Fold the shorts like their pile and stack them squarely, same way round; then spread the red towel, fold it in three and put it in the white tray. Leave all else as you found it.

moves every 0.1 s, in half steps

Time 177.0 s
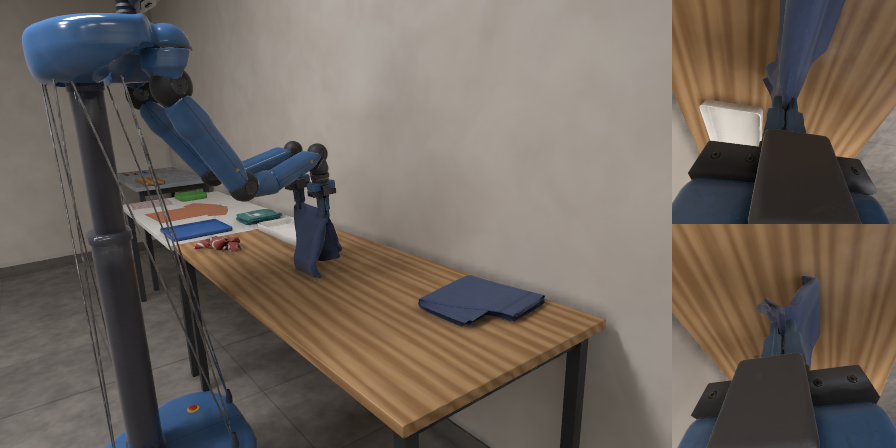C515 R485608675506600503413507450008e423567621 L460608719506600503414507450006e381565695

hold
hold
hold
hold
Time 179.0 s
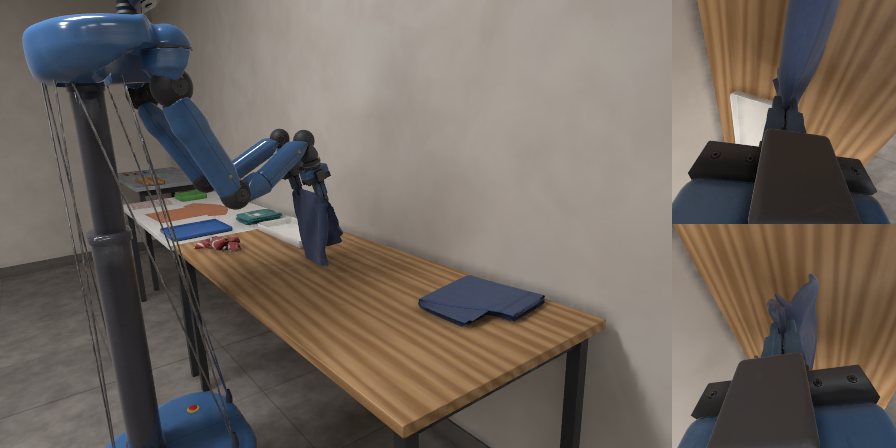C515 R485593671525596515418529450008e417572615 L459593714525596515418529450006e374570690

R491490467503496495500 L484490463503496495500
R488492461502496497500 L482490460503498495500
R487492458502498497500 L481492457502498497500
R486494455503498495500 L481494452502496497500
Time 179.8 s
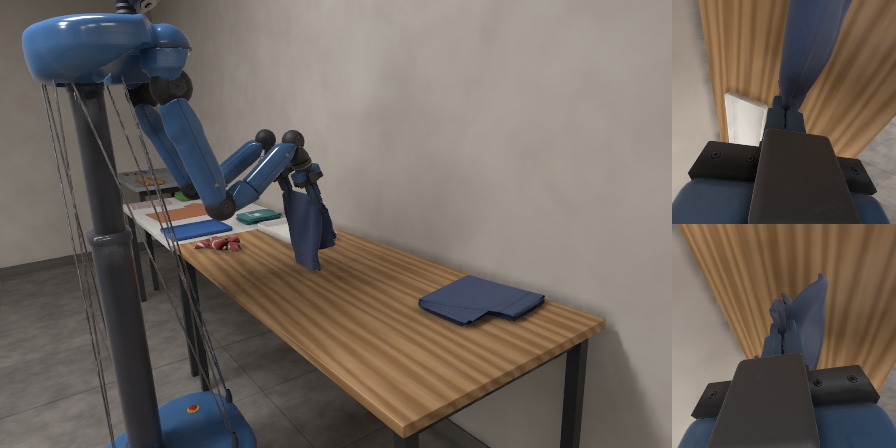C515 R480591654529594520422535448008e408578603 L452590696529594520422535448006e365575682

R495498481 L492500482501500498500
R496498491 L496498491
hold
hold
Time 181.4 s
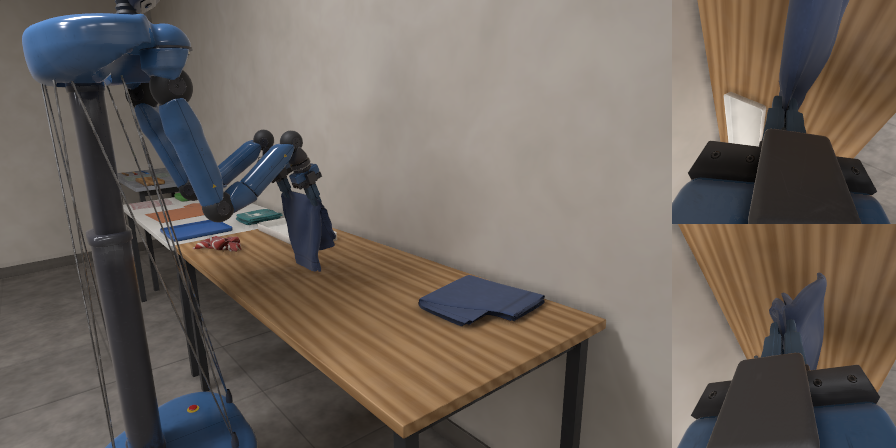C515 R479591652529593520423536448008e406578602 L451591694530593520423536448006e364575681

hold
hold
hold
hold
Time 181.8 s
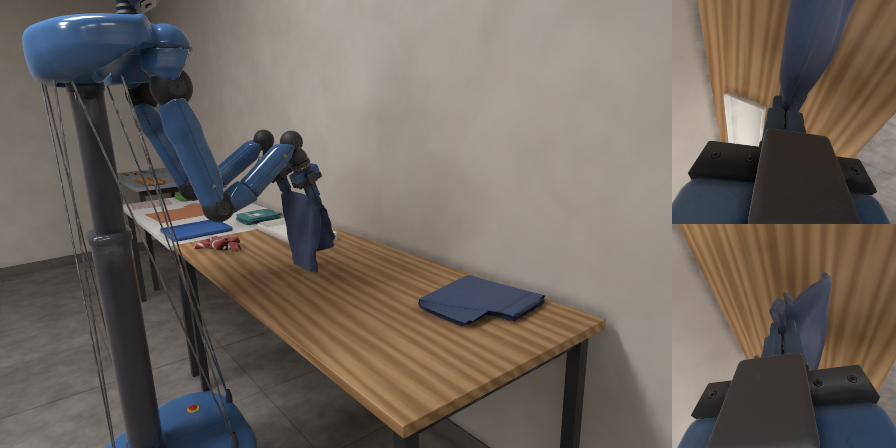C515 R479591652529593520423536448008e406578602 L451591694530593520423536448006e364575681

hold
hold
hold
hold
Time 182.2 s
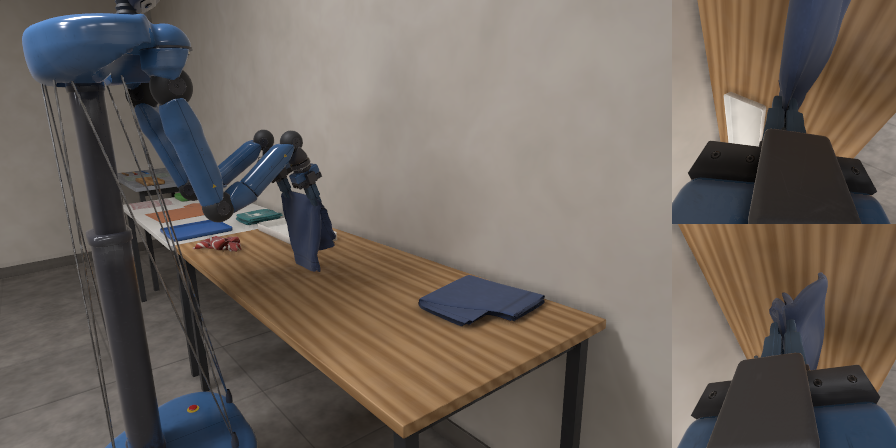C515 R479591652529593520423536448008e406578602 L451591694530593520423536448006e364575681

hold
hold
hold
hold
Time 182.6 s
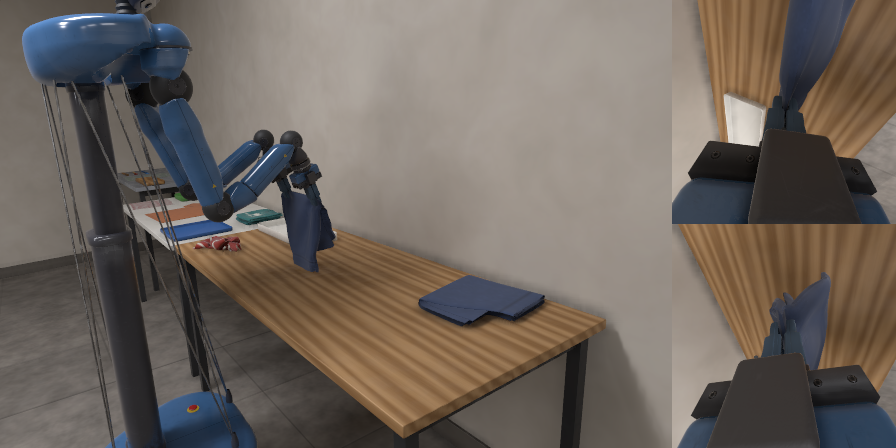C515 R479591652529593520423536448008e406578602 L451591694530593520423536448006e364575681

hold
B500498500
B499495500
B499492501
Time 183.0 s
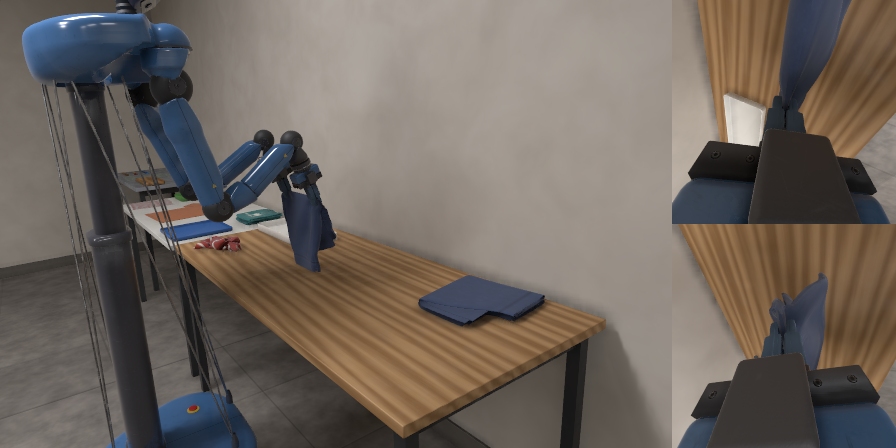C515 R480591651529593520423536447008e407578601 L451591693530593520423536448006e364575680

B499489501
B498486500
B498482500
B498479501
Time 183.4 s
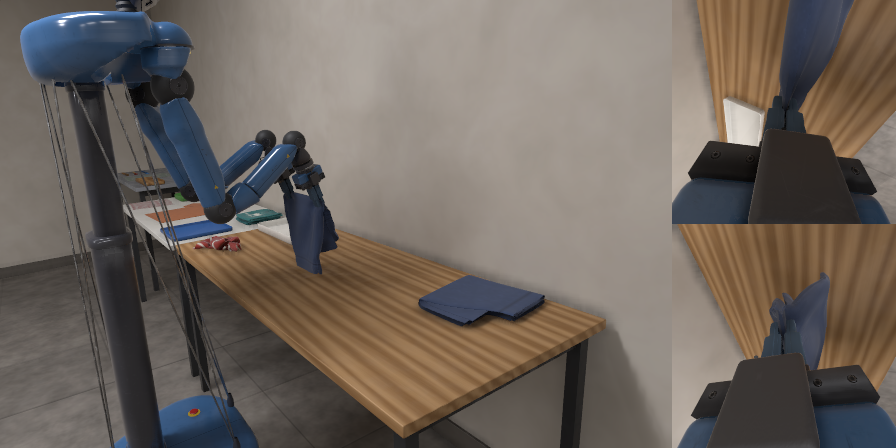C515 R482591646529593520423536447008e409578595 L454591688530593520423536448006e367575674

B497477502
B496474501
B496471501
B497468501
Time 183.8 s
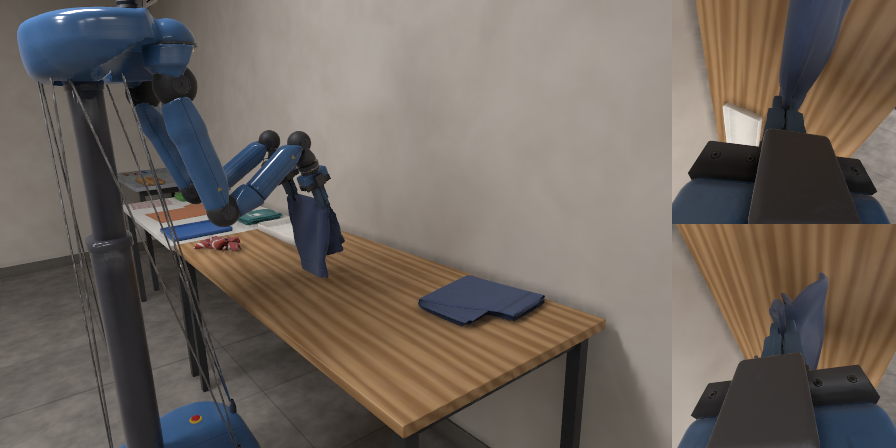C515 R487591636529593520423536447008e414578585 L458591677530593520423536447006e371575664

B496465502
B496463502
B495460502
B495458502
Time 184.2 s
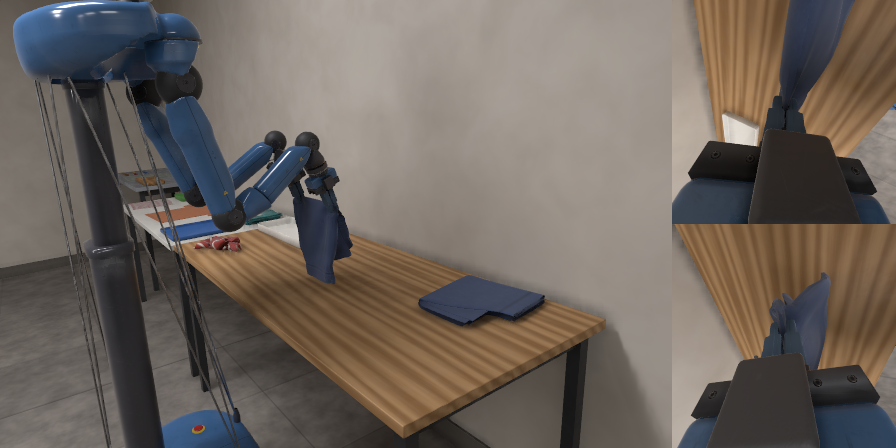C515 R495591619529593521423536447008e422578570 L466591661530593520423536447006e378575649

B495456502
B495454502
B494453502
B494451502
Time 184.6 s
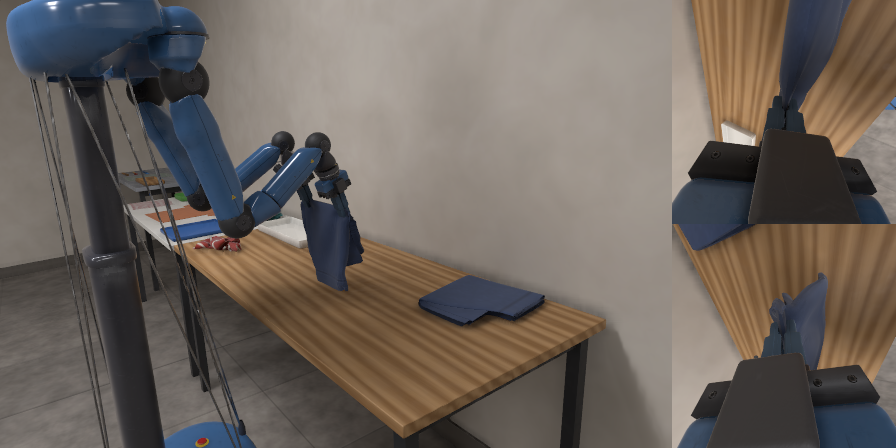C515 R504591601529593521424536446008e431578552 L475591643530593521424536446006e387575630

B494449502
B494447503
B493446503
B493445502
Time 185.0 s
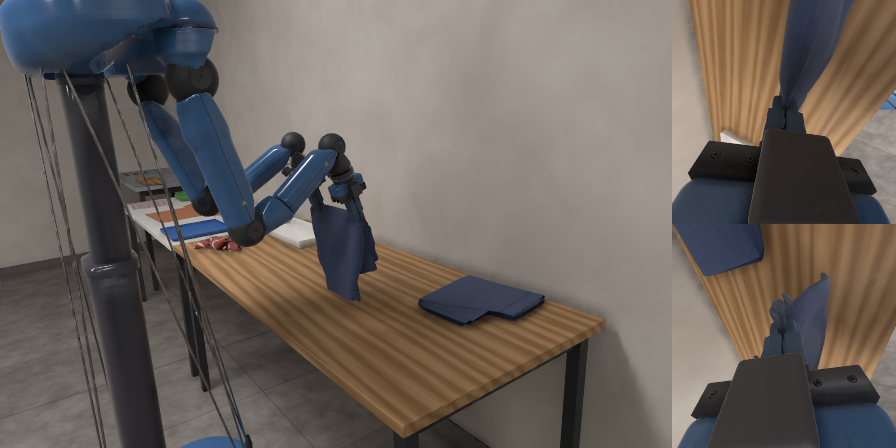C515 R513591583529593521424536446008e441578531 L483591625529593521424536446006e397575609

B493444502
B493444503
B493444503
B494443502
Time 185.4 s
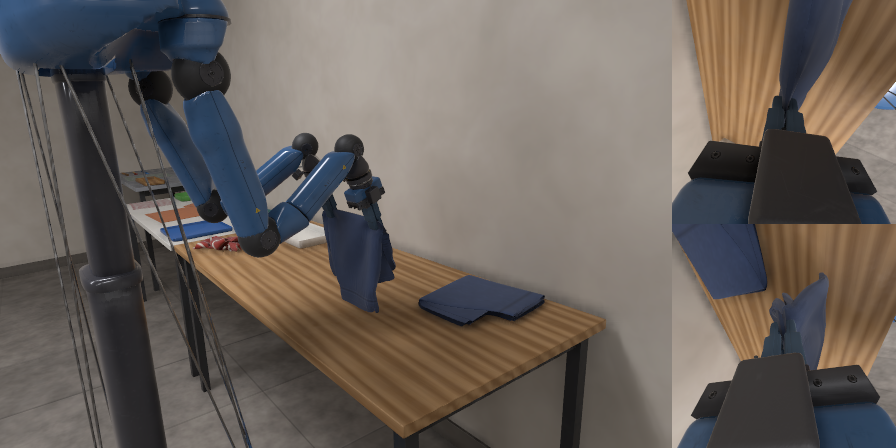C515 R525591559529593521425536445008e452578509 L495591599529593521424536445006e407575587

B494442502
B493443503
B493443503
B493443503
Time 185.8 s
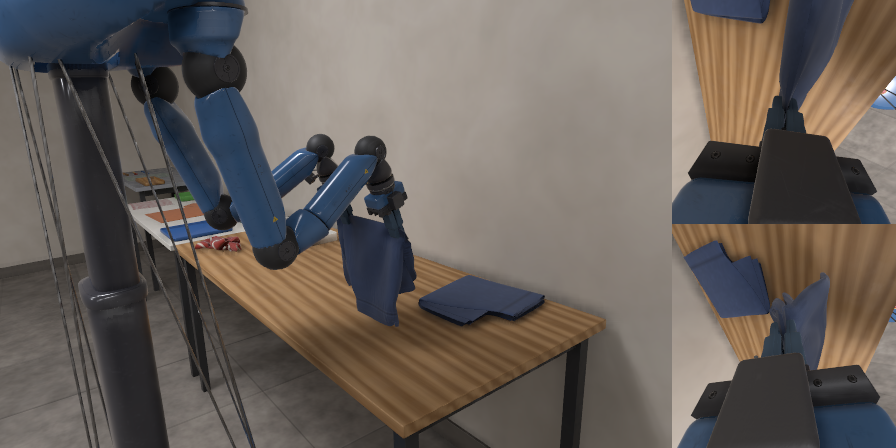C515 R537591537528593522425536444008e464578486 L506591577529593521425536445006e418575564

B493444503
B493445502
B494446502
B494447502
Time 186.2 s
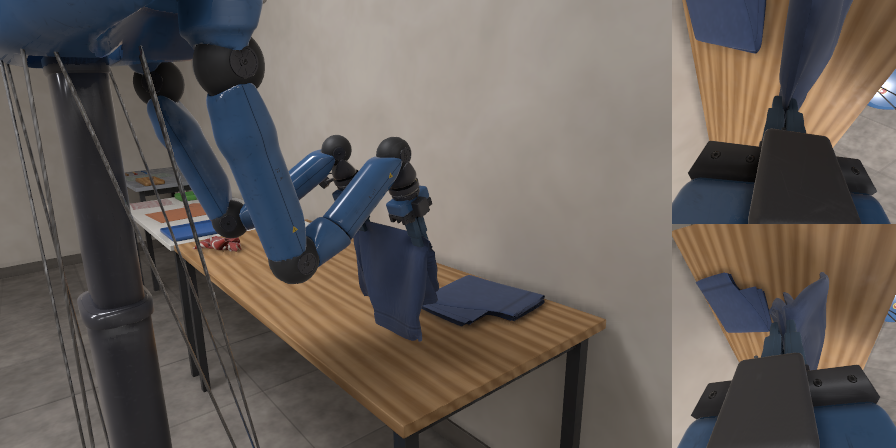C515 R547591515528593522425536444007e476578464 L517590556529593522425536444006e429575541

B494448503
B494450502
B494451502
B494453502
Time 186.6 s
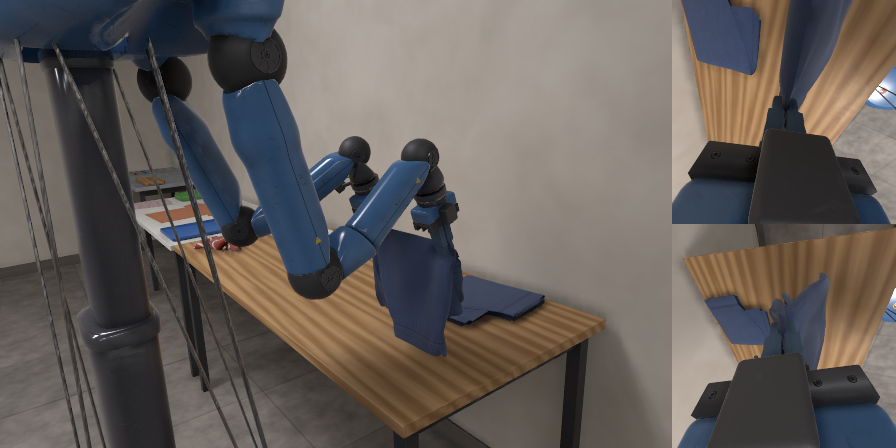C515 R558591496528593522426536443007e486578444 L527591536529593522426536444006e440575521

B495455503
B495457502
B495459502
B495461502
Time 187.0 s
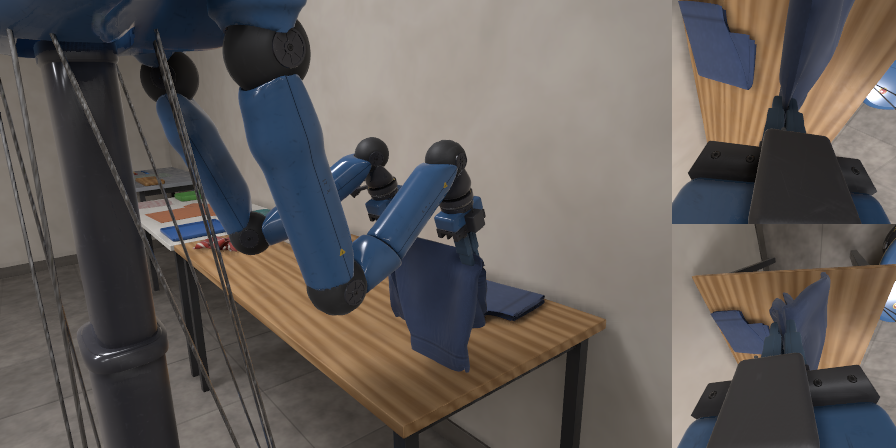C515 R567591480528593522426536443007e496578427 L536591520529593522426536443006e448575504

B496464501
B496467501
B496469501
B496472502
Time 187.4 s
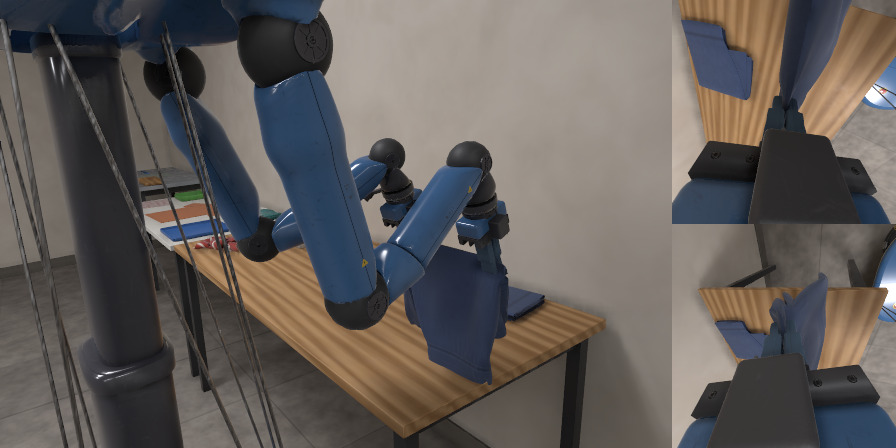C515 R573591468528593522426536443007e503578414 L542591507528593522426536443006e456575490

B497475501
B498478501
B498480501
B498484501
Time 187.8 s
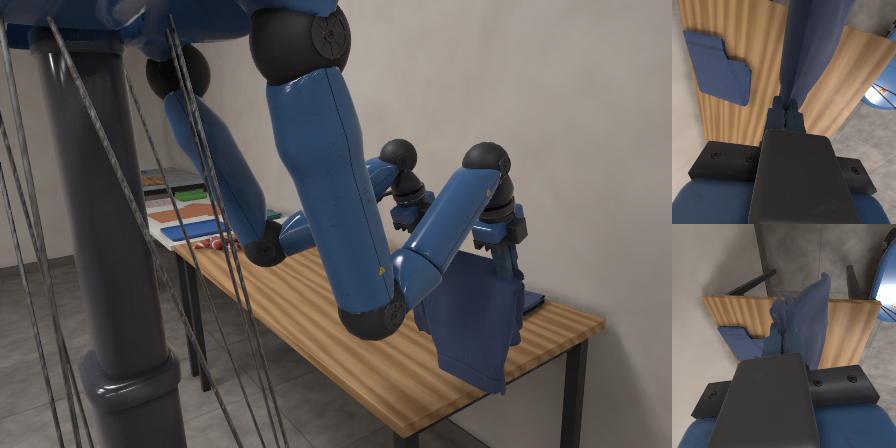C515 R578591460528593523427536442007e508578405 L547591499528593522426536443006e460575481

B498487501
B499490500
B499493500
hold
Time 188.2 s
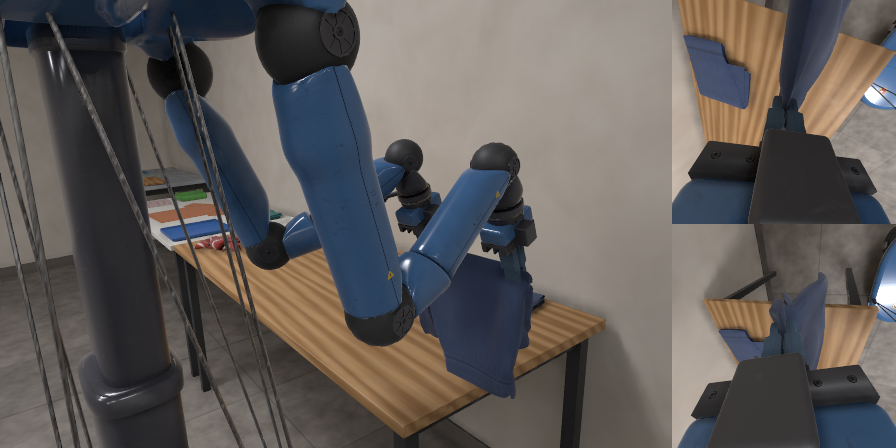C515 R580591456528593523427536442007e510578401 L548591496528593522426536443006e462575477

hold
hold
hold
hold
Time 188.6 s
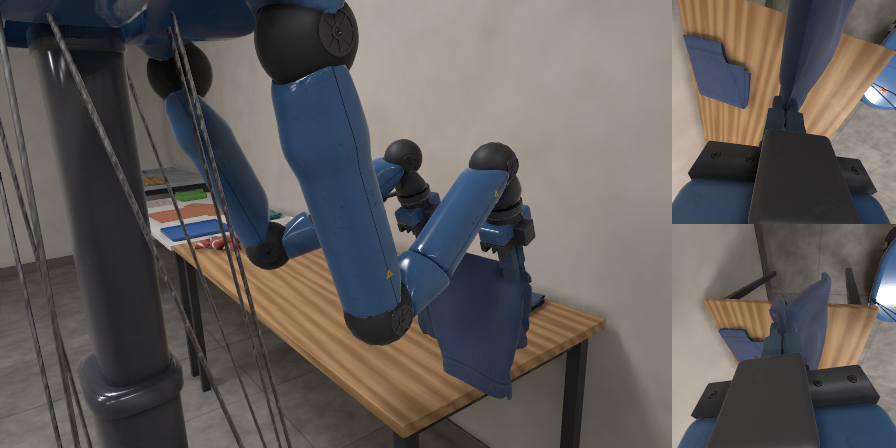C515 R579591457528593522427536442007e510578401 L548591497528593522427536442006e462575477

hold
hold
hold
hold
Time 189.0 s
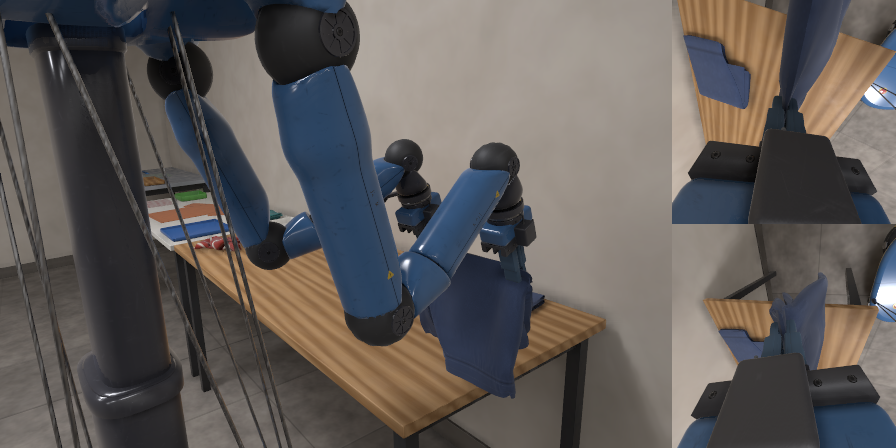C515 R580591456528593523427536442007e510578401 L548591496528593522426536443006e462575477

hold
B500499501
B500497502
B500494504
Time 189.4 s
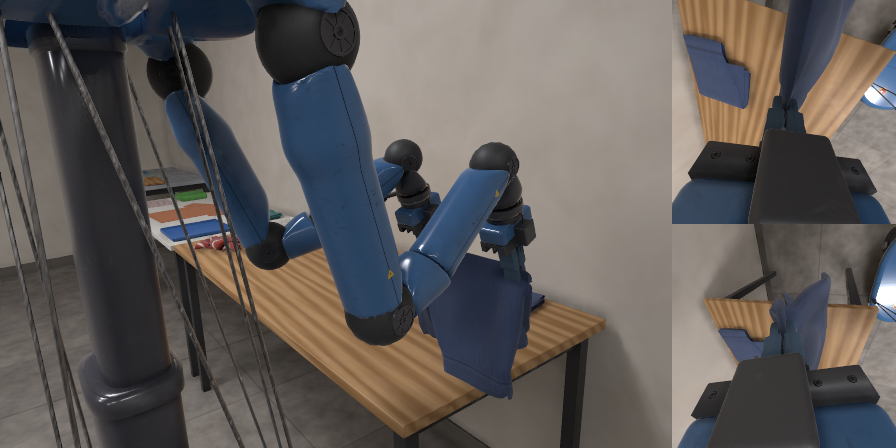C515 R580591457528593522427536442007e511578401 L548591496528593522427536442006e463575477

B500491507
B500488510
B500485512
B500482514
